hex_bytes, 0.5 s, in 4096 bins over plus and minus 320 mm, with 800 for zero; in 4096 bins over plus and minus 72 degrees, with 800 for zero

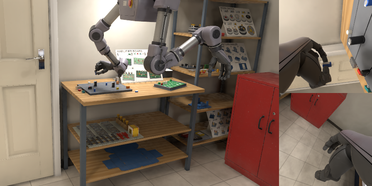R 414 282 1405, -17 98 -13, 90 21 38, 60, tips 15 9 125, 24 84 126, 5 84 125, -14 85 122, -36 84 110. L -305 430 2000, -81 46 -36, 50 21 -84, 1, tips 16 -34 108, 22 -58 109, 5 -44 68, -12 -42 60, -27 -39 55. Base. Camera 564, 2 27 96, 100 -6 0

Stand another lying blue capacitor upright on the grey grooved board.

8008008008008008005F6800800800800800800800800800800800800800800800800800800800800800FFF800800800800800800800800800800800800800800800AA06BA8A6
